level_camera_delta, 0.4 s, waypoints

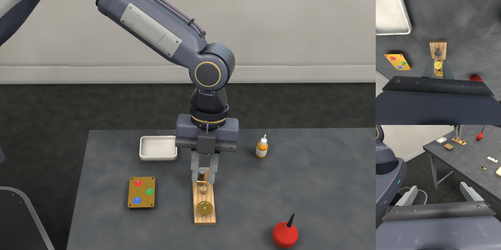R -425 507 146, 53 55 64, 79 -4 -61, 110. L 42 628 456, -3 95 -32, 99 0 -10, 21. Camera 667, 1 73 69, 100 -2 0

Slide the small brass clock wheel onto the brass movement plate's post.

R500500500500500500500 L491479501512513491497
